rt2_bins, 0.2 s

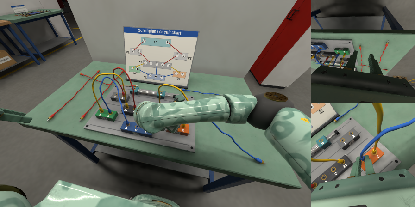R 429 -1 97, 56 -33 -76, -51 -86 1, 13. L 268 521 179, 42 -12 -90, 26 97 -1, 34. Base. Head 12 47. Camera 141 17 501, 66 14 -74, 21 -98 0

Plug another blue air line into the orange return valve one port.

0 128 128 128 128 128 128 255 128 128 128 128 128 128 177 128 128 128 128 128
